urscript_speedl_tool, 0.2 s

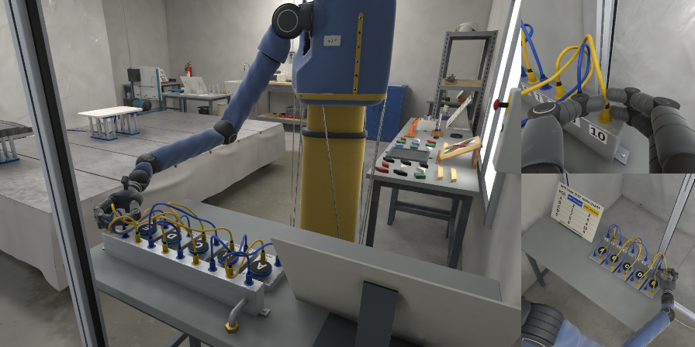R -460 497 922, -2 18 -98, -100 -3 2, 1, tips 0 -15 159, 15 5 160, -15 12 160. Base. Camera 605, 0 34 94, 100 0 0

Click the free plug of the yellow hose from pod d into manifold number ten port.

speedl(in_tool([0.003, -0.002, -0.004, 0.00, 0.00, 0.00]), a=5)
rq_move(255)
set_thumb([0.000, -0.018, 0.002])
set_index([0.000, 0.028, 0.008])
set_middle([0.000, 0.021, 0.003])
set_base([0.000, 0.000, 0.00])
